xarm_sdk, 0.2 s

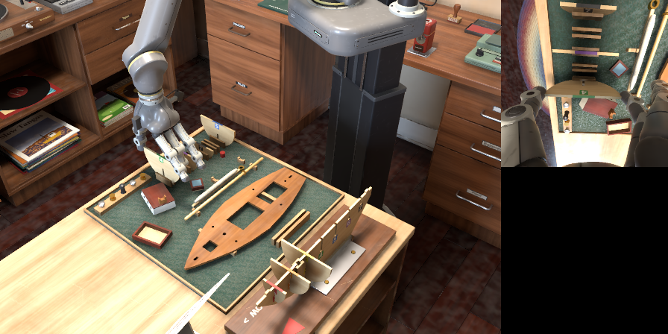R 608 58 920, -1 1 -100, -39 92 1, 137, tips 0 -83 177, 30 116 164, 0 77 179, -30 117 163. Base. Camera 888 1158 1806, -34 -69 -64, -89 46 -2
arm.set_servo_cartesian([607.8, 58.1, 919.7, 179.4, -0.2, -157.0])
arm.set_gripper_position(763)
arm.move_thumb(0.0, -82.8, 176.7)
arm.move_index(30.3, 116.3, 163.6)
arm.move_middle(0.0, 77.2, 178.9)
arm.move_ring(-30.3, 117.4, 163.2)
base.move(0.0, 0.0, 0.0)

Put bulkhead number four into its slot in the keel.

arm.set_servo_cartesian([602.8, 68.8, 939.9, 179.4, -0.2, -157.0])
arm.set_gripper_position(680)
arm.move_thumb(0.0, -73.1, 178.5)
arm.move_index(30.3, 108.4, 169.0)
arm.move_middle(0.0, 63.3, 180.9)
arm.move_ring(-30.3, 109.2, 169.3)
